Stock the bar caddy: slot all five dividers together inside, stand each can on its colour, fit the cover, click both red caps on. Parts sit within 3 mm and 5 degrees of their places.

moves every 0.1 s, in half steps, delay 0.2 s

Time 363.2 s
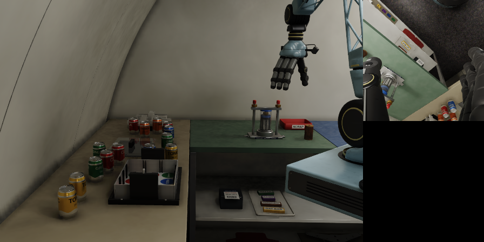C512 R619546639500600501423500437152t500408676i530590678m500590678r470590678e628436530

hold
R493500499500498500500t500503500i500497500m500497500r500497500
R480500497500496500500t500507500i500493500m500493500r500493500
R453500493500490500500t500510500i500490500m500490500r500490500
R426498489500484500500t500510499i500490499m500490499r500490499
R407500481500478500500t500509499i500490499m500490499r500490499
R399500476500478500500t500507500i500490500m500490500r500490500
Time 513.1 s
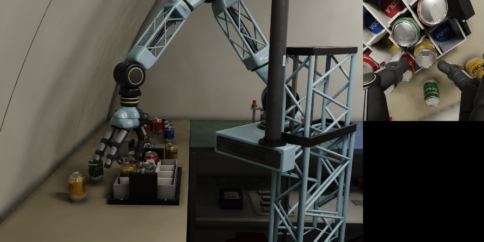C512 R456597554496600498432496426053t500461676i530614666m500537678r470612667e530451603

R500496561i500504496
R502498534
R501498513500502500500r500501499
Ri500505496
hold
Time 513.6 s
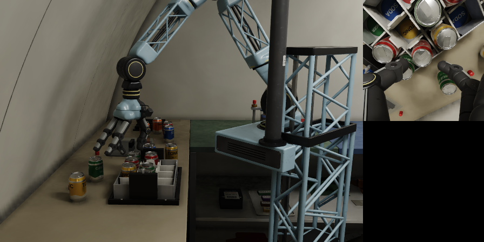C512 R457595568497600498430497428054t500460676i530621660m500538678r470624658e535448609

hold
R501510501i500501499
R500522500
R500538500
R500544500t500501500m500498500
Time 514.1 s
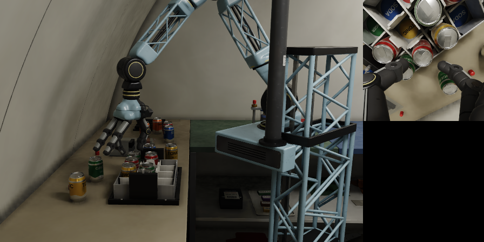C512 R456596568497600498430497429054t500460676i530625657m500538678r470624657e535448609

R500540500t500505500m500495500
R500526500t500508500m500491500
R500512500t500511500m500489500
Rt500499500m500493500
Rt500502499i500498501m500494498r500499501
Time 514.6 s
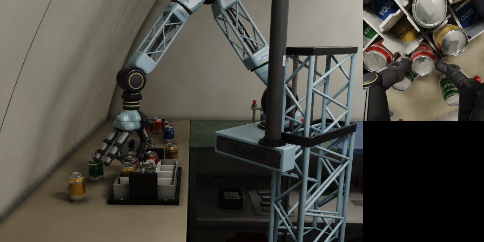C512 R456605568498600498430497429044t500465676i530625657m500532678r470624657e529452609

Rt500506498i500494505m500489496r500494505
Rt500511497i500493506m500486495r500493506
Ri500492506r500492506
Ri500492506m500486496r500492506
R500498500i500492506r500492506
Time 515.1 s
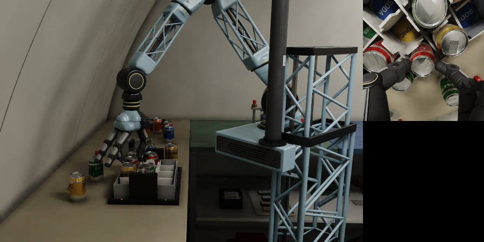C512 R456605568497600498430497429043t500465675i530619662m500531678r470619662e529452609

R500494500i500492505r500492505
R500492500i500492505r500492505
Ri500492505r500492505
Ri500492505r500492505
R500498500i500492504r500492504
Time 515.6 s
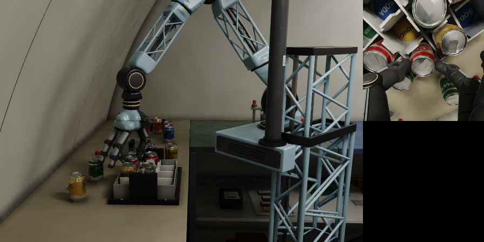C512 R456604568497600498430497429042t500465675i530606670m500531678r470606670e529452609

hold
Ri500496502
R500506500i500497501r500497501
R501512499
R503510497
R503502497t500508499m500489498
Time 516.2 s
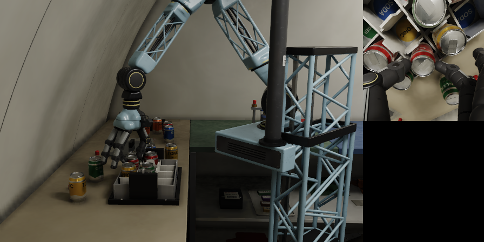C512 R456604568497600498430497429042t500465675i530596676m500531678r470597675e529452609

Rt500502500m500496500
R501500499t500499500i500501500m500501500r500501500
hold
Rt500499500m500501500
Rt500499500
Rt500498500m500502500
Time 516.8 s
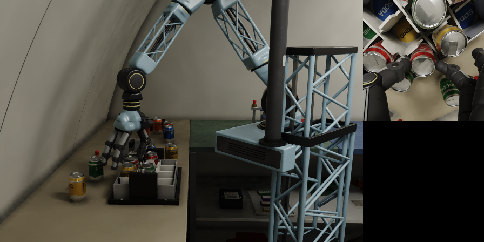C512 R456605568497600498430497429046t500463676i530596676m500533678r470596676e529452608

Rt500497500
R500492500
R500476500t500499500i500506497m500502500r500506497
R503458509t500498500i500517491m500504500r500516491
R505448523i500519489r500520488
R510456551i500515490r500516489e545476526
R519474581i500510492r500513490e544480538
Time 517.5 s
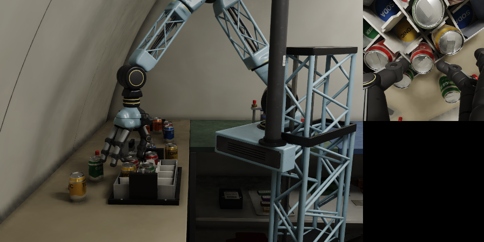C512 R457601568497600498430497429052t500461676i530603673m500536678r470603673e532450609

R525490607i500509492
R527498612i500507494r500505495
R526500614r500502498
R526502614501502499500r500502498
R527502615
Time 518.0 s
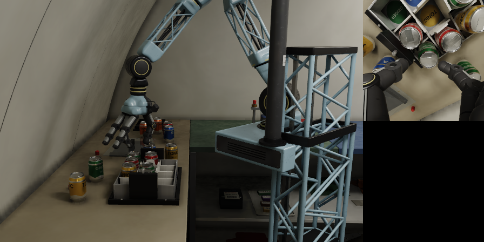C512 R461594588497600497430496429055t500459675i530622659m500538678r470623659e543445617

R527500612
R526500614500502500500
R526500614
R526502614
R527502612
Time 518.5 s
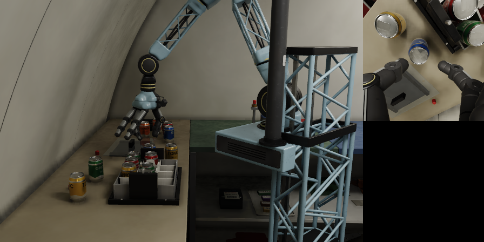C512 R467595617497600498429496430055t500459675i530624657m500538678r470624657e552444626

R526502614501502499500
R526502614
R524500612
R524500612500502500500
R526500614
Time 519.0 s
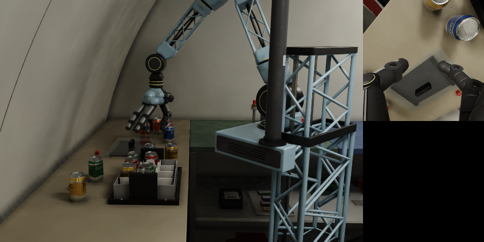C512 R474595646497600498428496431055t500459675i530624657m500538678r470624657e558444635

R527502615
R526502614
R524500612501502499500
R526500611
R525502609
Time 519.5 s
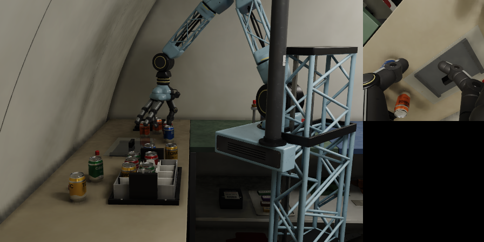C512 R480595674497600497428496431055t500459675i530624657m500538678r470624657e562447646

R521502594
R514500567
R508500537
R505500514
R501500504
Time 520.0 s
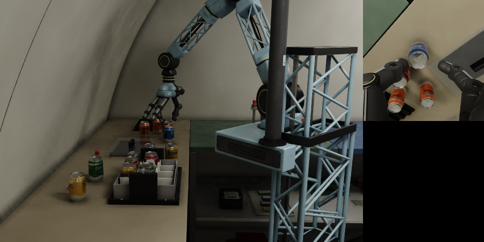C512 R486596699497600497427496432055t500459675i530624657m500538678r470624657e565452657

hold
hold
hold
hold
R499500499
hold
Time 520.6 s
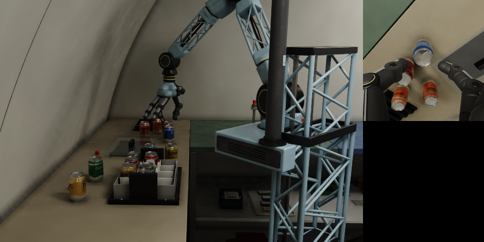C512 R486596701497600498427497432055t500459675i530624657m500538678r470624657e565452658

R499500499
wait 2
R500510500
R500522500
R501538501
R501546501t500501500m500498500
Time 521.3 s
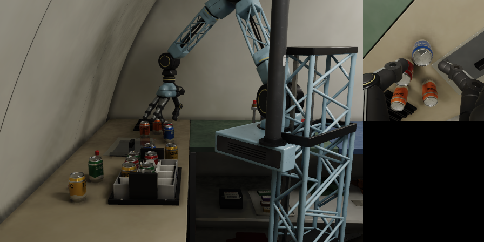C512 R486597701497600498427497432055t500459675i530624657m500538678r470624657e565452658

R500540500t500505500m500495500
R499528499t500508500m500492500
Rt500511500m500490500
R501504499t500511500m500489500
Rt500501500m500497499
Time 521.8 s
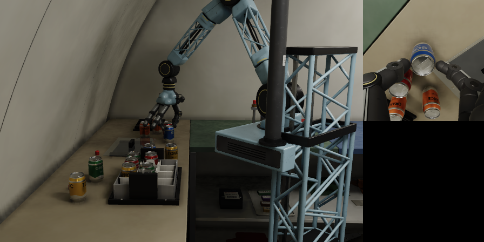C512 R486606701498600498427497432045t500464676i530624657m500533678r470624657e561456662

Rt500503499i500496503m500490497r500496504
Rt500507497i500493506m500485495r500493506
Rt500509497i500492506m500485495r500493506
Rt500511497i500492506m500484495r500492506
R500492500i500492506m500484496r500492506
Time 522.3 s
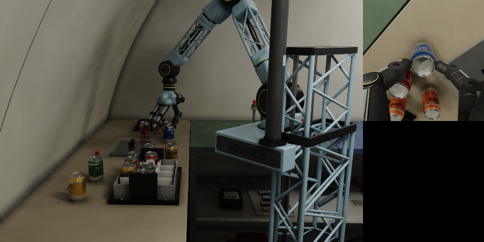C512 R486606701498600498427497432042t500465676i530620661m500531678r470620661e561456662

R500476500t500510498i500492505r500492506
R500448500i500492505r500492505
R500416500i500492505r500492505
R499398496i500492505r500493504
R499404487i500492505r500493504
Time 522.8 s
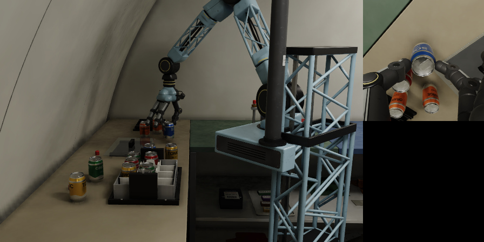C512 R486599701497600498427497432042t500465676i530607670m500531678r470608670e563454660

R492428460i500493504r500494503
R486460428
R481482399r500496502
R478490388
R480490386
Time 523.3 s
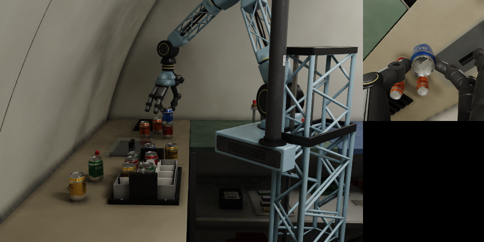C512 R484581691497600498427497432042t500465676i530597676m500531678r470599675e569446647

R478490385
R478492385
R478492385
R480490386
R478490385
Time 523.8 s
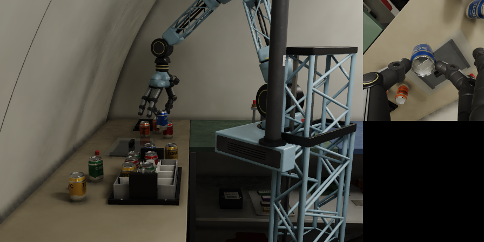C512 R479579662498600498427497432042t500465676i530597676m500531678r470597676e568441633

R478490385
R478492385
R478490385
R478490385
R480492386
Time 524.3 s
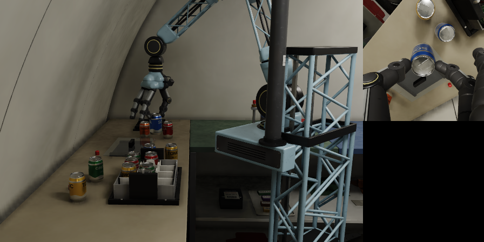C512 R473577633498600498427497432042t500465676i530597676m500531678r470597676e567438623

R480492386
R477492386
R476492385
R477494386
R480500386
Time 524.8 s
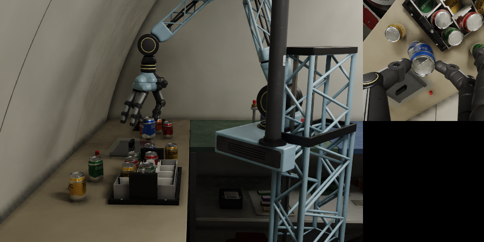C512 R468575603498600498427497432042t500465676i530597676m500531678r470597676e563438616

R480506386
R478508385500500503500e451516489
R477508384e448518486
R478508385
R478508385
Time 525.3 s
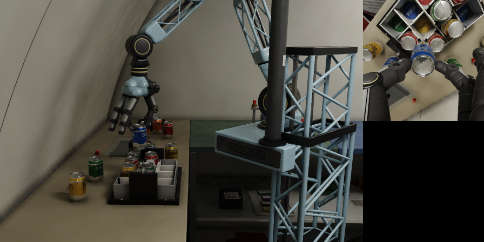C512 R462576574498600498427497432042t500465676i530597676m500531678r470597676e554440612

R478508385
R478510388
R480516392
R483524413
R490530446
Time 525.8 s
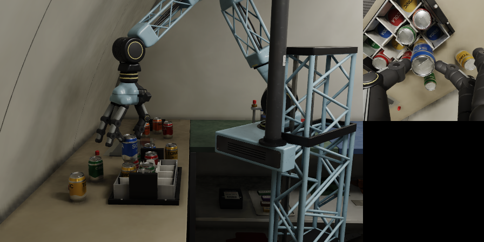C512 R457579546498600498427497432042t500465676i530597676m500531678r470597676e539446605

R496524479
R500512497
hold
hold
R500498500
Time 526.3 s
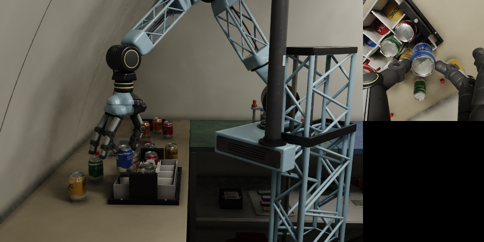C512 R455584536498600498427497432042t500465676i530597676m500531678r470597676e530451600

R500500500
R500512500499500499500
R500530500
R500554500
R501570499
R503574500
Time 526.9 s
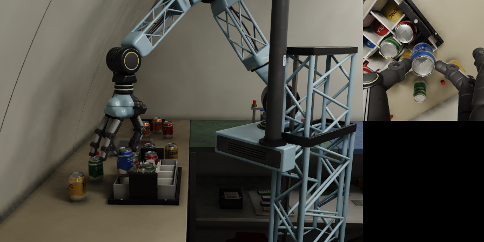C512 R455587536498600497427497432042t500465676i530597676m500531678r470597676e528452600

R501566501
R500546500
R500528500t500508498m500488497r500499500
Rt500503499m500496499
Rt500499500m500501500r500501500
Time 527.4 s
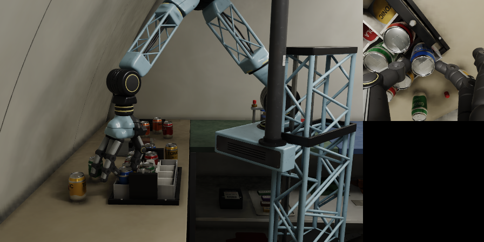C512 R455604535498600497427497432042t500465676i530597676m500531678r470597676e519458598

Rr500501500
Rt500499500
Rt500499500m500501500
Rt500497500m500502500
Rt500496500m500503500
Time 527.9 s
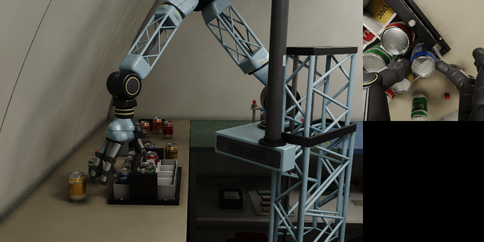C512 R455605535498600497427497432048t500463676i530597676m500534678r470597676e519458598

R500492500
R501478499t500499500i500509495r500509495
R498460504t500498500i500516491m500503500r500516491
R491446511i500516490r500520487
R475452529t500499500i500513491r500516488
R454472550i500510492r500509493
R436494569501500501500i500510492r500507494
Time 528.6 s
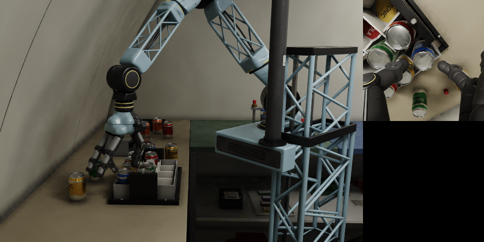C512 R455598536498600497427496432055t500460676i530611668m500538678r470612667e522456599

R429502579500500503500i500507494r500504496
R429502579501500504500r500503497
R426502582i500501499
R429504579501500504500i500503497
R430504578
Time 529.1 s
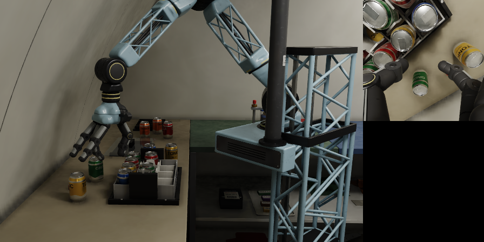C512 R440595552496600497427495432056t500460676i530623659m500539678r470623658e520458607

R443502565e481522535
R458502546e484518527
R477500525500500503500e493508515
R491498508
hold
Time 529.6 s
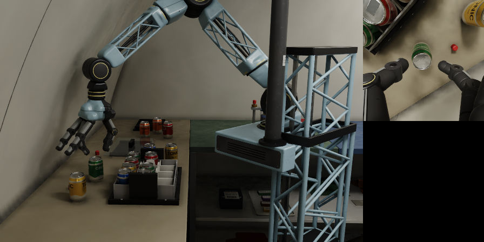C512 R424596570495600497427494432056t500460676i530622659m500539678r470624657e515464616

hold
hold
R503508500500500497500
R501520501500500494500
R500538500500500494500
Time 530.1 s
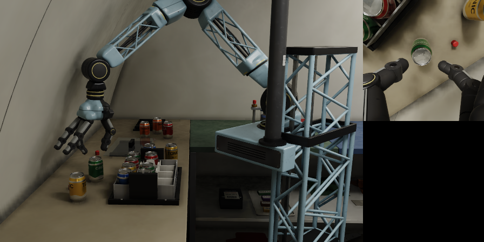C512 R423596571494600497427494432056t500460676i530622659m500539678r470624657e514464617

R500546500502500496500t500501500i500502498m500498500
R503540500500500497500t500505500m500495500
R501526501t500508500m500491500
R501512501t500511500i500503497m500489500
Rt500512500m500489500
